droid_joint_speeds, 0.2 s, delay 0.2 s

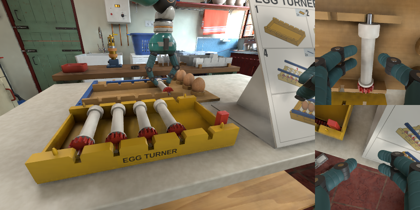R joints 102 70 -70 135 -103 74 -57, 428 -99 122, 32 23 -92, 83 -54 16, 32, tips 0 -25 145, 12 24 147, -12 24 146. L joints 109 49 -91 65 -78 79 -17, 625 194 54, 0 1 -100, 58 -81 -1, 32, tips 0 25 145, 12 -24 147, -12 -24 147. Torso joints 425. Base. Head 22 25. Camera 187 35 170, 84 34 -42, 38 -93 0

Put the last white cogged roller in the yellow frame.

[0.00, 0.00, 0.00, 0.00, 0.00, 0.00, 0.00, 0.75, 0.000, 0.000, 0.000, 0.000, 0.000, 0.000, 0.000, 0.000, 0.000, -0.02, -0.01, 0.00, 0.00, -0.01, -0.02, 0.00, 0.75, 0.000, 0.000, 0.000, 0.000, 0.000, 0.000, 0.000, 0.000, 0.000, 0.000, 0.000, 0.000, 0.00, 0.00, 0.00]
